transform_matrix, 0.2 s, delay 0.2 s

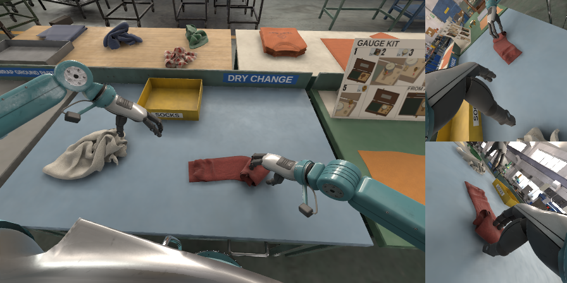R 418 -66 877, 13 22 -97, 47 84 26, 52, tips 15 13 125, 21 81 126, 4 80 126. L 414 340 961, -3 8 -100, -38 92 8, 96, tips 15 12 123, 21 -106 124, 4 -106 125. Base. Head 15 53. Camera 126 19 1395, 58 16 -80, 26 -97 0
right matrix: -0.873 0.471 0.128 0.418 0.488 0.844 0.223 -0.066 -0.003 0.257 -0.966 0.877; gripper: 0.052; thumb: 0.015 0.013 0.125; index: 0.021 0.081 0.126; middle: 0.004 0.080 0.126
left matrix: -0.925 -0.379 -0.034 0.414 -0.380 0.922 0.076 0.340 0.002 0.083 -0.997 0.961; gripper: 0.096; thumb: 0.015 0.012 0.123; index: 0.021 -0.106 0.124; middle: 0.004 -0.106 0.125
base: 0.000 0.000 0.000
head: 0.265 0.922

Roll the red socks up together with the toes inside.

right matrix: -0.873 0.471 0.129 0.419 0.488 0.844 0.222 -0.065 -0.004 0.256 -0.967 0.874; gripper: 0.049; thumb: 0.015 0.016 0.125; index: 0.021 0.080 0.126; middle: 0.004 0.078 0.126
head: 0.263 0.923
